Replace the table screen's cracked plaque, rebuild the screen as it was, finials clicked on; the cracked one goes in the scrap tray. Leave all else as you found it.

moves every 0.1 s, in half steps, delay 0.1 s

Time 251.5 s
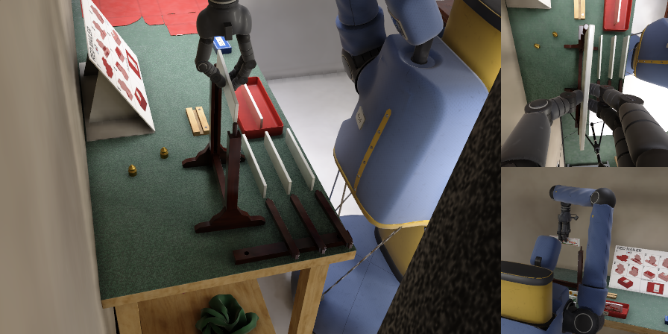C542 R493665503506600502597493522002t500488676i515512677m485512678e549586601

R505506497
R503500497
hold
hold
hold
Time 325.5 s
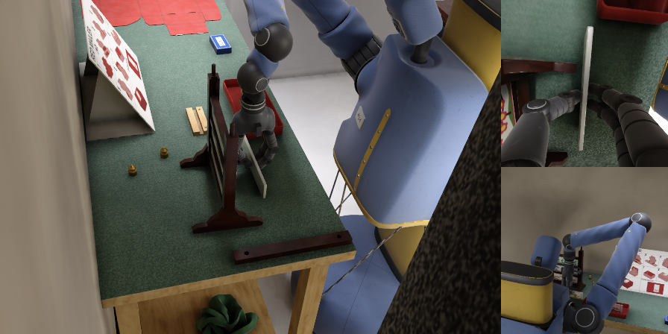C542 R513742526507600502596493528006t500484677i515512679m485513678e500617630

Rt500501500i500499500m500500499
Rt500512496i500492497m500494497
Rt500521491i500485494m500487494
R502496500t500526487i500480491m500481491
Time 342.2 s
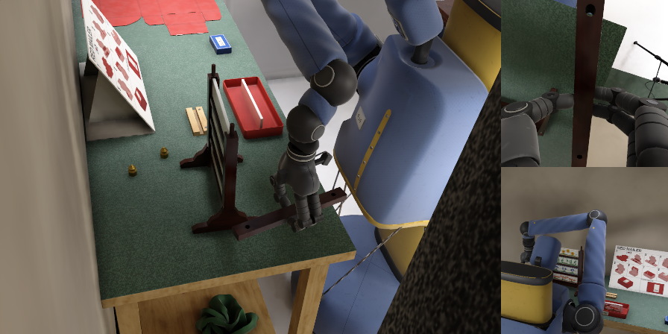C542 R533725464500600500552500414024t500475658i515521660m485521660e510620571

R480418527502464500500e536450541
R479422525500466500500e536452541
R479424525500466500500
R478426528502464502500
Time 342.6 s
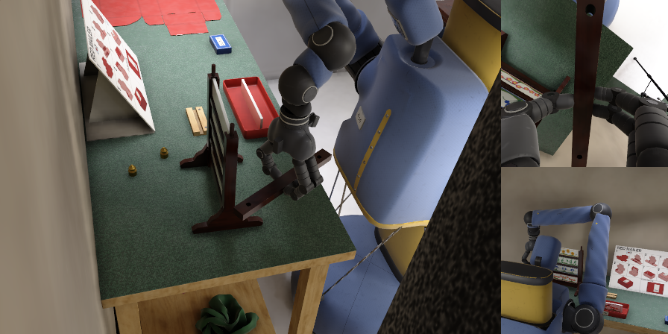C542 R528707470501600500573499432024t500475658i515521660m485521660e517609581

R476428528500466502500
R475430526500466500500
R474432529502464500500
R472432529500464502500e554460529
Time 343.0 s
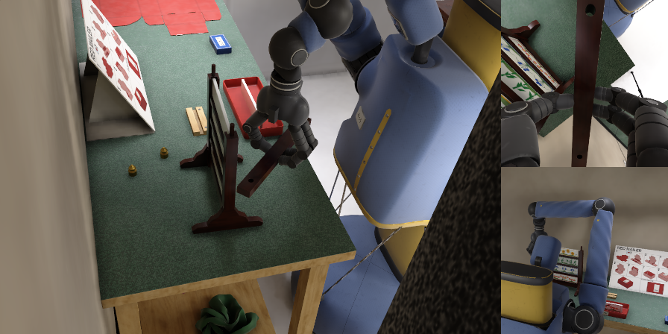C542 R522692476501600500589499454024t500475658i515521660m485521660e526600589

R472432531500466502500e556462530
R469434534500466500500e555466526
R463434535500464500500e556468522
R458436540502464502500
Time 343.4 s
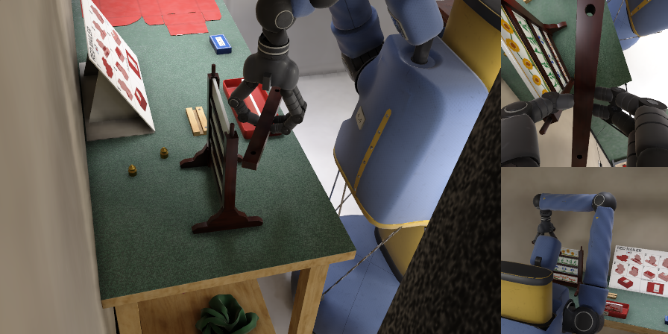C542 R514677484501600500598499480024t500475658i515521660m485521660e538592597

R455438543500466502500
R447446547500466502500
R438454551500468502500
R441474546502474502500
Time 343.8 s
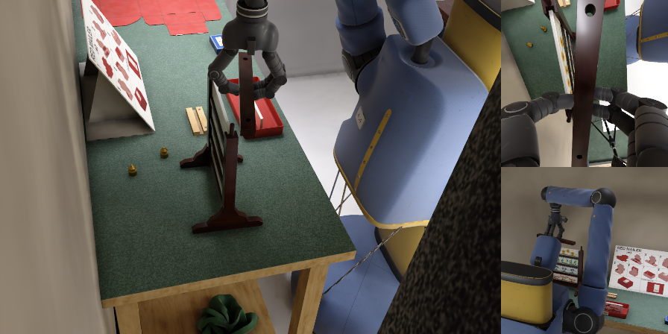C542 R503665495500600500600500506024t500475658i515521660m485521660e549586602

R448494541502478502500
R463512527500484502500e473508515
R479522515500490502500
R491522506
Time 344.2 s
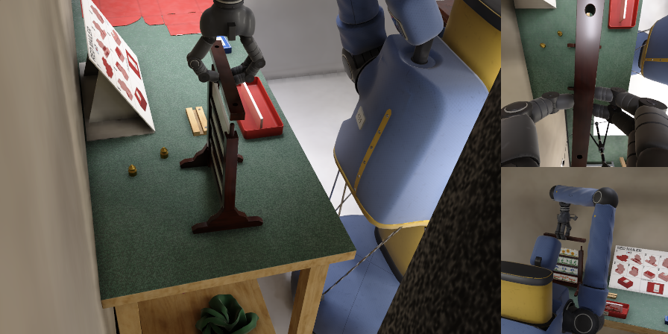C542 R492665503500600500598500521024t500475658i515521660m485521660e551585605

R502514500
hold
Rt500512495i500488494m500489494
hold
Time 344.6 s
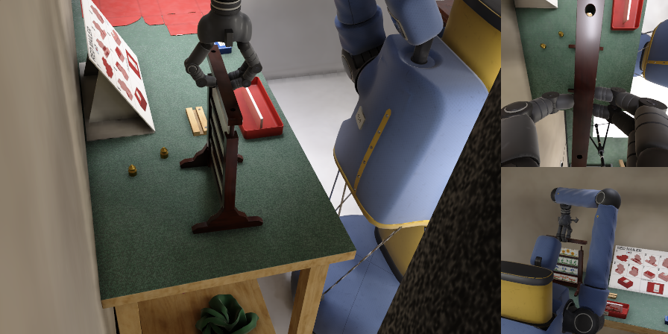C542 R491668503500600500598500522024t500475658i515521660m485521660e547586607

hold
hold
hold
R503500497
hold
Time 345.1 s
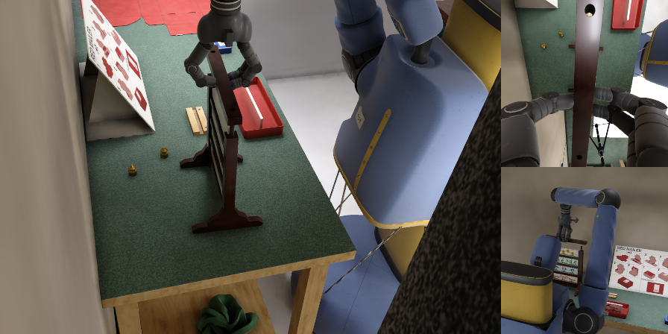C542 R491668503500600500598500522024t500474658i515521660m485521659e547586607

R503498497
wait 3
R503502497
R503506497
R502508498
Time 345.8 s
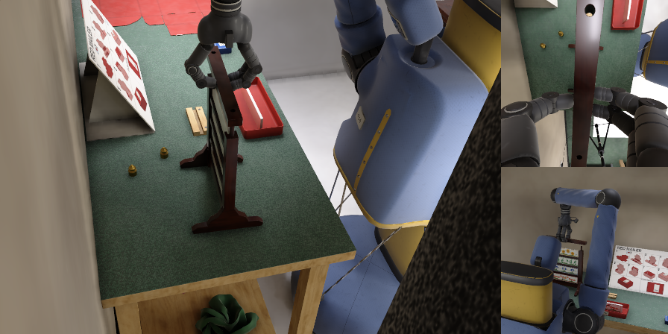C542 R491669503500600500598500522024t500474658i515521660m485521659e547586607

R503508497502500502500
R503506497
R503506497
R502508500
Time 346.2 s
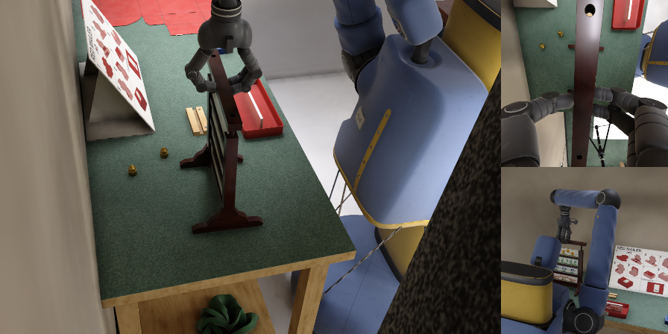C542 R491671503499600501598501522024t500474658i515521660m485521659e546586606

R502508500
R504506499
R504508499
R503508497
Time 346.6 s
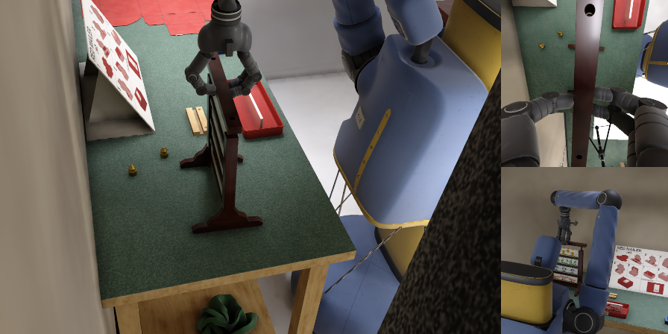C542 R492673503499600501598501522024t500474658i515521659m485521659e544587607

R502508498
R502508500
R502508500
R504506499
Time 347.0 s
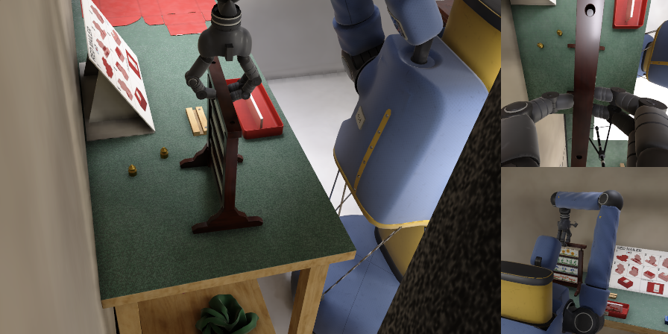C542 R491675503499600501598501522024t500474658i515521659m485521659e542588608

R503506497
R502508498
R502508500
R502504500
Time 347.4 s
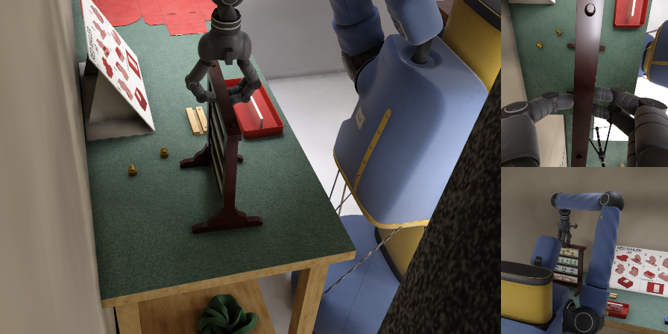C542 R491678503499600501598501522024t500474658i515521659m485521659e540589608

R503502497
R503502497
R502504500
R502504500
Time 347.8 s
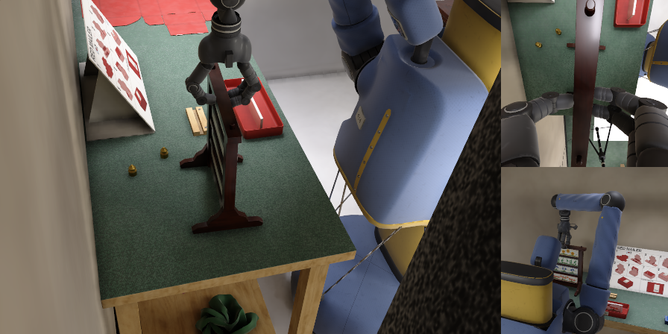C542 R492679503499600501598501522024t500474658i515521659m485521659e539589609

R502504500
R502498498
hold
hold
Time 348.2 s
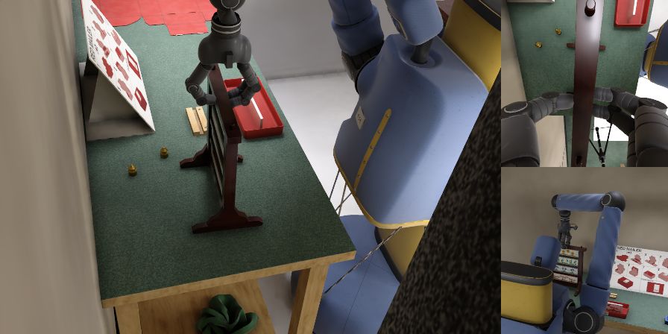C542 R491680503499600501598501522024t500474658i515521659m485521659e539589609

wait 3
Rt500510496i500490495m500491496
Rt500507500i500493499m500493500
Rt500494512i500510514m500510514
Rt500466521i500540522m500541522
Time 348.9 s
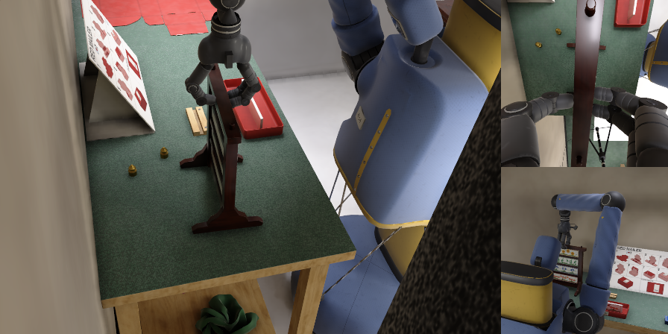C542 R491680503499600501598501522025t500474659i515521660m485521660e539589609

Rt500444518i500559518m500559518
Rt500448508i500557505m500557505
Rt500468499
Rt500485497i500516496m500516496
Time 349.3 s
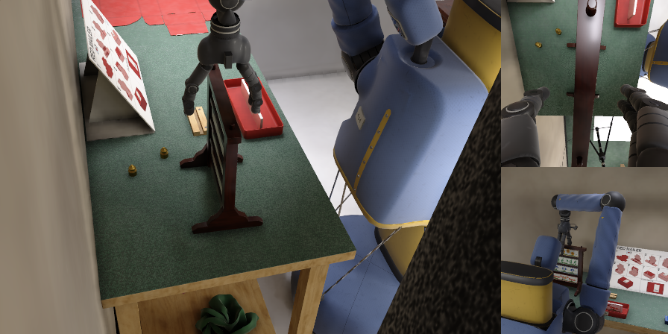C542 R491680503499600501598501522138t500420680i515581681m485581681e539590609

R504498499t500493498
hold
Rt500497499i500499500m500499500
R503492497t500508499i500490500m500490500
